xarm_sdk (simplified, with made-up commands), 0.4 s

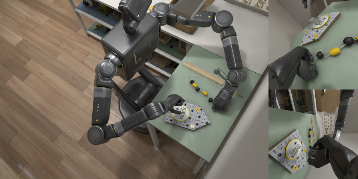R 416 -97 121, 55 27 -79, -45 89 0, 22, tips 15 21 124, 15 73 125, 6 43 74, -10 40 66, -21 39 60. L 540 90 -5, 0 0 -100, -4 100 0, 5, tips 18 -32 106, 18 -62 107, 6 -43 74, -10 -40 66, -22 -39 60. Base. Camera 674 -471 1283, -40 23 -89, 73 66 -16
right.set_servo_cartesian([415.9, -96.8, 121.2, 180.0, 38.0, -153.5])
right.set_gripper_position(195)
right.move_thumb(15.1, 21.1, 124.3)
right.move_index(15.5, 72.9, 125.3)
right.move_middle(6.1, 43.3, 74.2)
right.move_ring(-9.7, 40.4, 66.4)
right.move_little(-20.9, 38.7, 59.9)
left.set_servo_cartesian([540.0, 89.8, -4.7, 179.9, 0.1, -177.9])
left.set_gripper_position(46)
left.move_thumb(17.7, -32.3, 106.4)
left.move_index(18.0, -61.8, 107.1)
left.move_middle(6.1, -43.2, 74.0)
left.move_ring(-9.8, -40.0, 66.1)
left.move_little(-21.5, -38.8, 59.5)
base.move(0.0, 0.0, 0.0)

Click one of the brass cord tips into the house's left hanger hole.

right.set_servo_cartesian([416.1, -97.1, 120.9, 180.0, 38.0, -153.5])
right.move_thumb(15.4, 20.6, 124.3)
right.move_index(15.4, 71.9, 125.7)
right.move_middle(6.2, 43.4, 73.9)
right.move_ring(-9.8, 40.4, 65.6)
right.move_little(-20.6, 38.7, 60.0)
left.set_servo_cartesian([539.5, 90.9, -7.2, 179.8, 0.0, -178.0])
left.set_gripper_position(0)
left.move_thumb(17.7, -36.4, 106.3)
left.move_index(18.6, -57.7, 108.2)
left.move_middle(6.0, -43.0, 74.0)
left.move_ring(-9.9, -40.1, 65.9)
left.move_little(-21.5, -39.2, 59.3)
base.move(0.0, -0.1, 0.0)
